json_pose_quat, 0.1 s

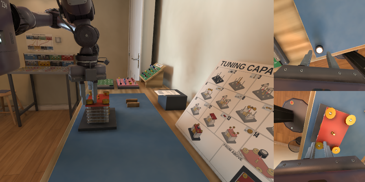R 369 -49 963, 0 0 -100, 96 26 0, 25. L 386 310 916, 0 0 -100, -49 -87 0, 46. Base. Camera 380 -562 1148, 29 91 -29, 96 -29 4
{"right": {"position": [0.369, -0.049, 0.963], "rotation": [0.000, 0.607, 0.795, 0.001], "gripper": 0.025}, "left": {"position": [0.386, 0.310, 0.916], "rotation": [0.000, -0.967, 0.254, 0.002], "gripper": 0.046}, "base": [0.000, 0.000, 0.000]}

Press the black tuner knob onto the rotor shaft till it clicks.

{"right": {"position": [0.369, -0.049, 0.964], "rotation": [0.000, 0.669, 0.743, 0.000], "gripper": 0.000}}
